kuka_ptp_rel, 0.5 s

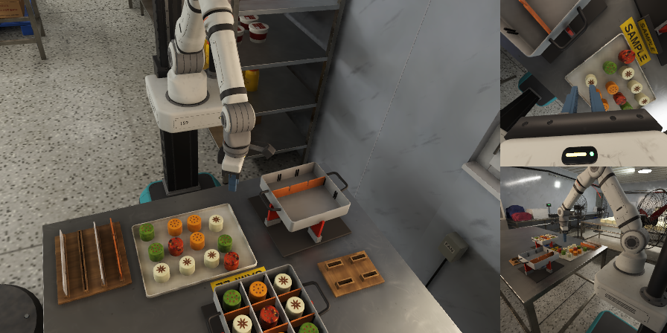R joints 0 31 103 1 46 -59, 592 -2 182, 0 1 -100, 85 -53 0, 21. Torso joints 539. Base. Camera 1299 -291 933, -67 32 -67, 36 93 8

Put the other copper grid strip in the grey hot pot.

PTP_REL {A1 14.85, A2 2.65, A3 -4.49, A4 0.06, A5 1.46, A6 5.81}
